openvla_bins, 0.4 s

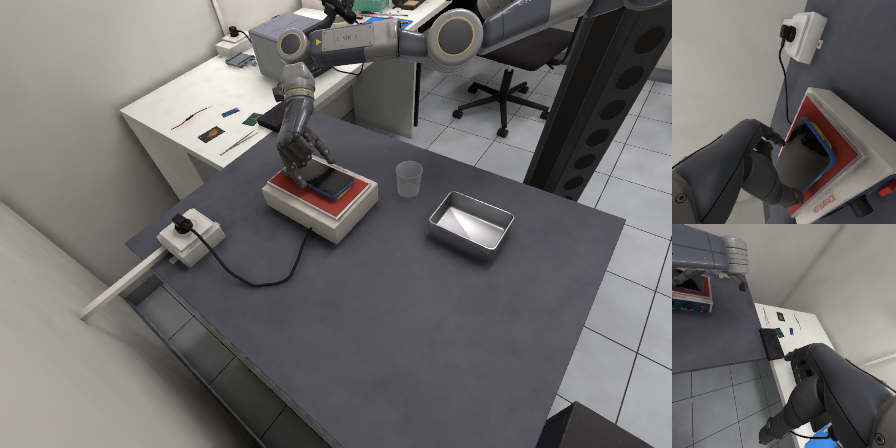R 87 -541 851, 13 64 76, -99 16 3, 96, tips 15 -12 123, 21 106 124, 4 106 125, -13 107 122, -28 104 102. L -44 -113 723, 56 77 31, 63 -63 45, 49, tips 13 -3 126, 16 -89 127, 6 -45 63, -10 -43 56, -22 -42 51. Camera 570, -13 -64 -76

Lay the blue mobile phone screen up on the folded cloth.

128 128 128 128 128 128 255 128 128 128 128 128 128 128 128 128 128 128 128 128 128 128 133 103 100 138 123 136 159 129 135 128 127 120 127 128 130 135 128 130 132 128 128 131
